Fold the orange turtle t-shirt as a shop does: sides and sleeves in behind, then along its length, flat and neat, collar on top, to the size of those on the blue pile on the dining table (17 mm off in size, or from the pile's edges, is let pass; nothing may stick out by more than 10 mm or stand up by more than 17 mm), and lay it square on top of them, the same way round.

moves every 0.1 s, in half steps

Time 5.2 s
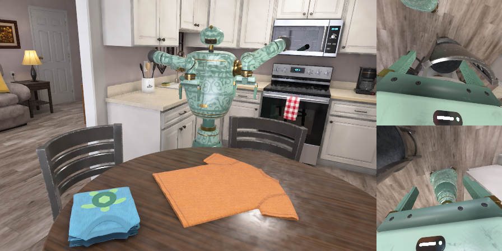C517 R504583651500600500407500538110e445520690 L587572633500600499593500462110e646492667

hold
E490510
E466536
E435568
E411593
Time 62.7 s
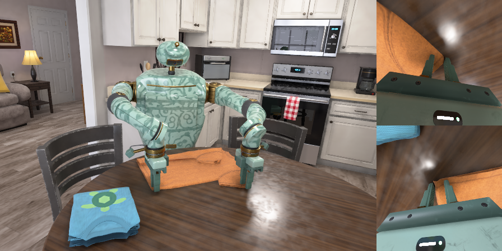C517 R475623454500600500459500591025e431559510 L561622464499600500541501409025e575566535

hold
R500502500500500500495 L500504500498500499494
hold
hold
hold
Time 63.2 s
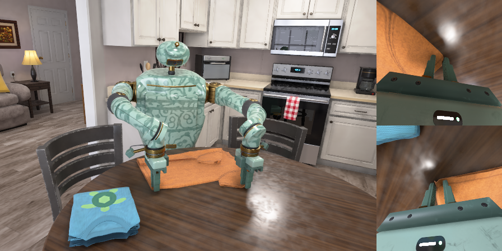C517 R475623454500600500459500591020e431559510 L560622464500600500540500409019e576566535

R500502500500500500495 L502504501501500498495
hold
hold
hold
R501502498500500500495 L502504499500500500495
hold
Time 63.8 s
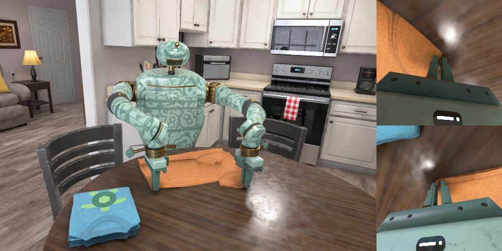C517 R475623454500600500459500591010e431559510 L561622464500600500540500409009e575566535

L500504500
hold
R500502500500500500495 L502504501500500500495
R500502500500500500495 L502504501500500500495
hold
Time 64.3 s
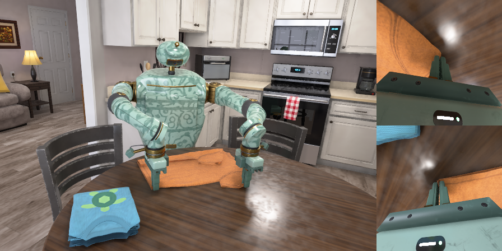C517 R475623454500600500459500591004e432559510 L561622464500600500540500408003e575566535

hold
hold
R500502500500500500490
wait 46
R500496500 L500496500
R500488500 L500488500
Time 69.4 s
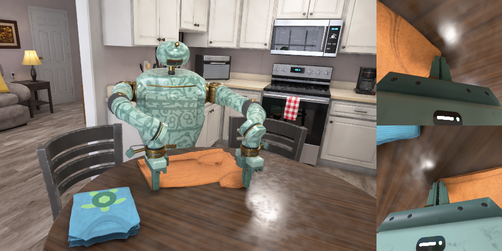C517 R475623454500600500459500591003e432559510 L561622464500600500540500409003e575566535

R499486502 L499482502
R499488504 L498476506
R498492506 L497474510
R499492504 L497474510
R496490505 L497474512
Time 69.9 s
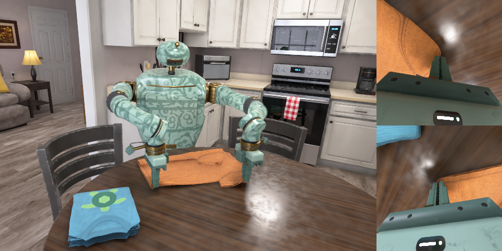C517 R475620454500600500459500591003e430557510 L560616466500600500540500409003e577563536

R498490508 L494472515
R498490508 L493470519
R496490507 L492470521
R495490509 L491470523
R495490511 L489468524
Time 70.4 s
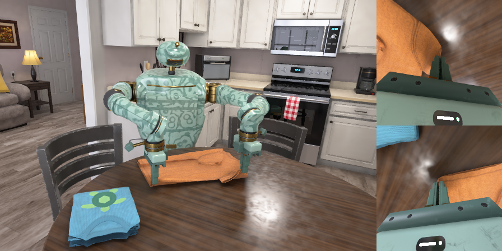C517 R474618456500600500459500591003e427555510 L558609470500600500540500409003e581559538

R494488513 L487468530
R494488513 L487470532
R494490515498500499500 L486472535498500499500e524474519
R494492515496500499500 L483474539
R491492516494500498500 L482474543494500498500
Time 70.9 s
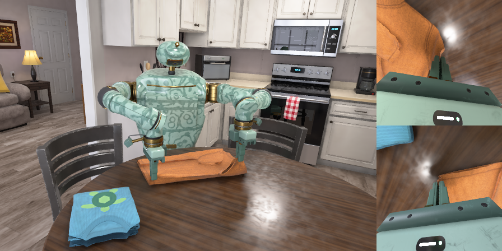C517 R473615459501600499459501591003e421553510 L555602478500600499540499409003e587553543

R491492518491500495500 L482476543493500496500
R493492519489500495500 L480480546493500496500
R492492521489500495500 L478482548493500496500
R490494520489500495500 L480486548491500495500
R490496520489500495500 L479490550490500497500
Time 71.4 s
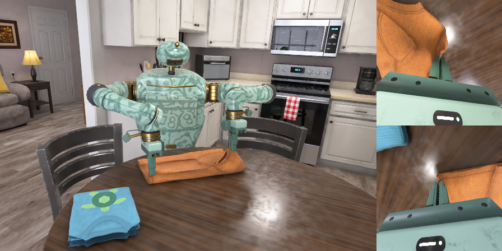C517 R471614464504599489459512591003e410551511 L549597490504599491540490409003e594549549

R490496520489500495500 L477494550490500497500
R492496521489500495500 L477496550491500495500
R493498519489500495500 L478502548493500496500
R491500518489500495500 L480504548493500496500
R490502520489500495500 L480510546491500495500
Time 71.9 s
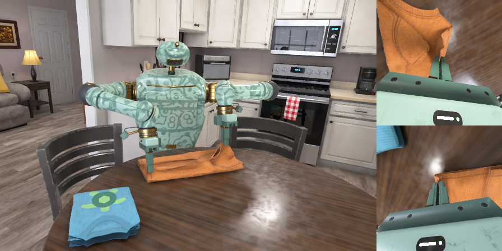C517 R468613468509597479460523589003e400551513 L544597503508598482540481410003e598547554

R493502519489500495500 L481512544490500497500
R493502517489500495500 L482514543492500498500
R494504515489500495500 L483516539493500496500
R494506515491500495500 L484520535491500495500
R494506515491500495500 L484522533491500495500
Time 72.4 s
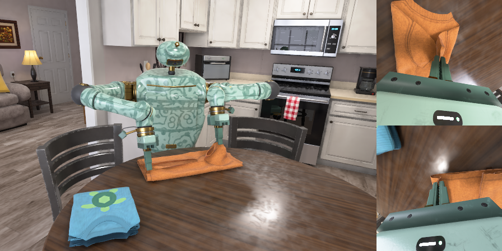C517 R467614473513594470462533586003e393552515 L539601513511596474539472412003e599547556

R494506513491500495500 L487524532492500498500
R495506511489500495500 L490524528494500498500
R495506509491500495500 L491524524495500496500
R495506509491500495500 L490526520493500496500
R498506508490500497500 L491526518492500498500
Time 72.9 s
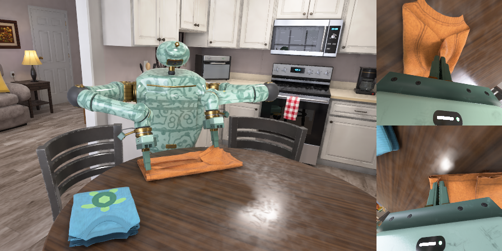C517 R465616475517591462463542583003e388554516 L536608520514594468538465414003e598549554

R498506508490500497500 L493524517492500498500
R498506506493500496500 L496522513495500496500
R496506505493500496500 L495522511495500496500
R497506503493500496500 L495522509494500498500
R499504504494500498500 L498520508494500498500
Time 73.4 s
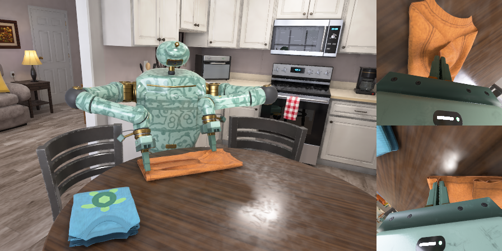C517 R465618477520587456465549580003e385556517 L535614523517591463537459417003e596552551

hold
L499502502
R500500500
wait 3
L499500504
L496502505
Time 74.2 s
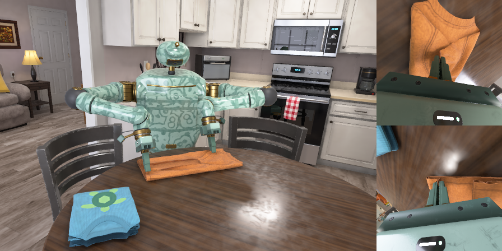C517 R465618477520587455465550579003e385557517 L534616523517591462537458417003e596553551

L496502507
L496502507
R499498502 L496500505
hold
hold
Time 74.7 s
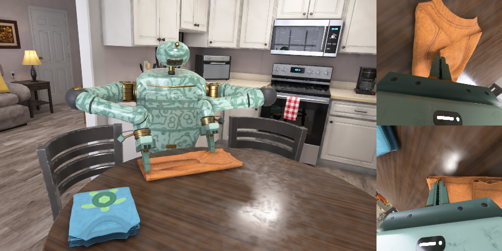C517 R465618477520587455465550579003e385557517 L534616525517591462537458417003e595553550

hold
R499500502 L500500500504500501500
L499500502508500502500
L499498502511500505500
L499498502511500505500
L499500502513500506500
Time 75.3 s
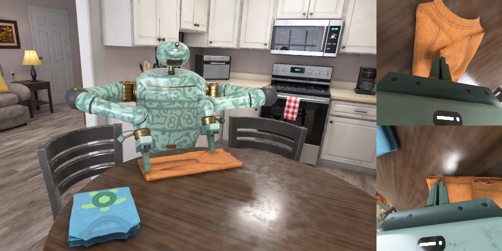C517 R465618477520587455465550579003e385557517 L534616525514594468538465414003e596553551

L499500502513500506500
L500498500511500505500
L500498500509500505500
L499500502
hold
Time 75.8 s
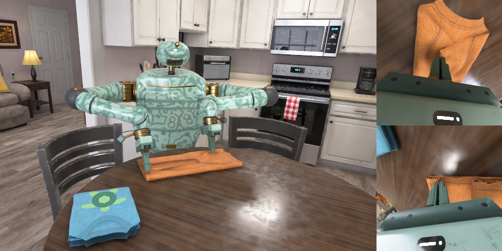C517 R465618477520587455465550579003e385557517 L533616525510597476539474412003e598553553

hold
hold
L499500504
L498502508
L498502508
R500498500500500500511 L498502508500498500511
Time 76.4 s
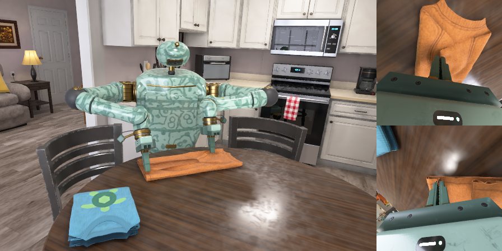C517 R465618477520587455465550579006e385557517 L533617526510597476539474412003e598554553

hold
hold
hold
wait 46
R499500502498500499512 L499500502500500500512
hold
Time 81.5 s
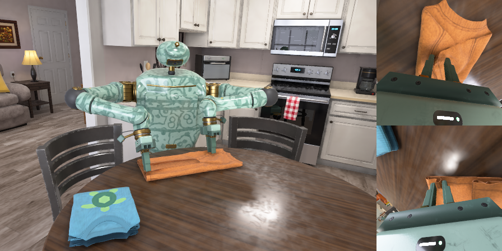C517 R465618477520586454465550579026e385557518 L533617526511597477540474412026e597554552

hold
hold
R499496504 L499498502
R494490515 L496492507504500501500
R488480526502500501500 L492486512508500502500
R484472527506500502500 L491482516509500505500
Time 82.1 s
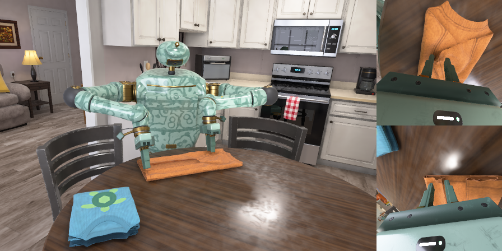C517 R463616480520587455465550579026e383556518 L532615528509598480540478411026e597552552

R481470522509500505500 L493478519511500505500
R481468515515500506500 L499472518513500506500
R482466513520500510500 L503468518513500506500
R481464509522500510500 L510464515513500506500
R483464508522500510500 L515464515513500506500
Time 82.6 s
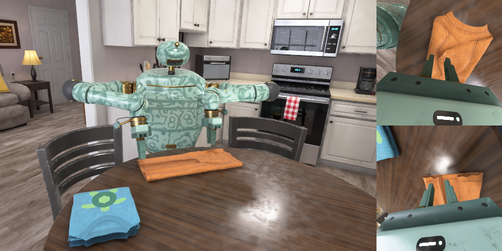C517 R459608484515593467462536585026e382549520 L532608532505599489541488409026e599548556

R486466504522500510500 L518464511513500506500
R489470503520500510500 L519466507511500505500
R492476500517500507500 L521470506512500503500
R494480498513500506500 L519474506508500502500
R496488499507500504500 L512484503506500502500
